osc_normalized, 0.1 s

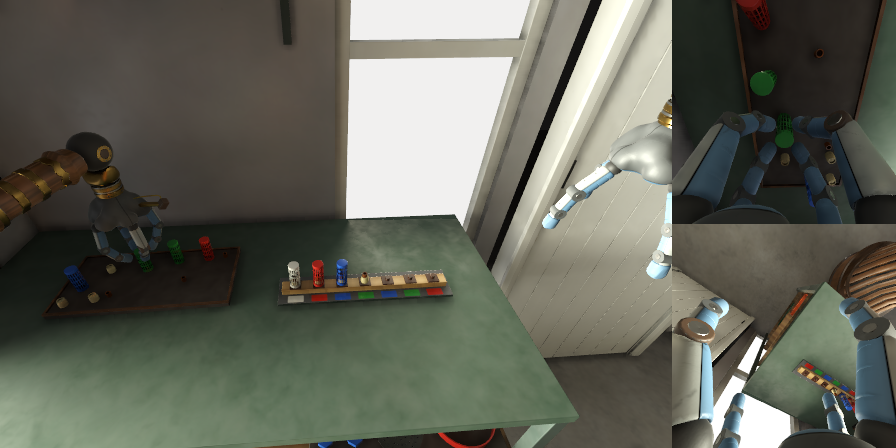R 628 -440 313, 0 0 -100, 0 100 0, 195, tips 0 -110 179, 109 0 179, 0 109 179, -109 0 179. L 711 597 82, 0 0 -100, -58 -82 0, 40, tips 0 30 179, 30 0 179, 0 -30 179, -30 0 179. Base. Camera 123 9 663, 79 8 -61, 10 -99 0

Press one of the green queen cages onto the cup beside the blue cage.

[0.000, 0.000, 0.000, 0.000, 0.000, 0.000, -1.00, 0.000, 0.000, 0.000, 0.000, 0.000, 0.000, 0.000, 0.000, 0.000, 0.000, 0.000, 0.000, 0.000, 0.000, 0.000, 0.000, 0.000, 0.000, 0.71, 0.000, 0.000, 0.000, 0.000, 0.000, 0.000, 0.000, 0.000, 0.000, 0.000, 0.000, 0.000, 0.000, 0.000, 0.000]
